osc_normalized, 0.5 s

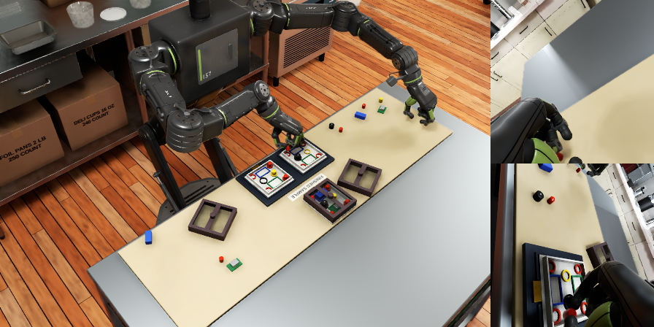R 399 41 55, 21 -18 -96, 64 77 0, 2, tips 17 34 106, 18 57 108, 6 45 64, -10 43 57, -22 42 52. L 576 472 45, 0 0 -100, -99 -11 0, 12, tips 18 -28 106, 17 -66 108, 6 -43 74, -10 -40 66, -21 -39 60. Base. Camera 1146 -780 1122, -53 45 -72, 65 76 0

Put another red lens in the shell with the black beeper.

[0.002, 0.000, 0.000, 0.000, 0.000, 0.000, 1.00, 0.000, 0.000, 0.000, 0.000, 0.000, 0.000, 0.000, 0.000, 0.000, 0.000, 0.000, 0.000, 0.000, 0.000, 0.000, 0.094, 0.275, -0.090, 0.000, -0.001, 0.103, 0.74, 0.000, 0.000, 0.000, 0.000, 0.000, 0.000, 0.000, 0.000, 0.000, 0.000, 0.000, 0.000, 0.000, 0.000, 0.000, 0.000, 0.000, 0.000]
